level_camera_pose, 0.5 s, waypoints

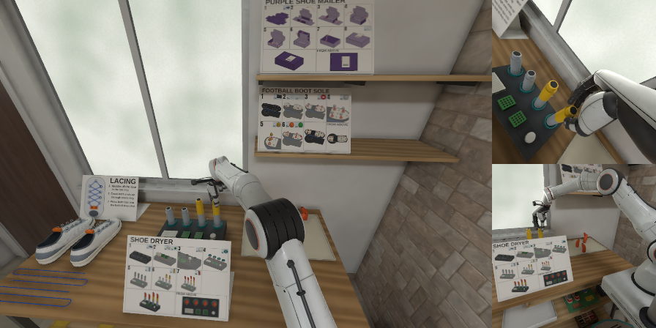R -164 610 755, 2 100 -2, -33 2 94, 34, tips 21 37 177, 34 92 178, 10 94 178, -14 61 79, -32 60 72. Base. Camera 853, 0 46 89, 100 0 0
R459653439502600498467502594034t500500500i500500500m500500500r500500500l500500500 B500500500

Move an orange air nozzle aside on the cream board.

R473642435502600499476502597053t501492500i500512500m500510500r500496511l502495510
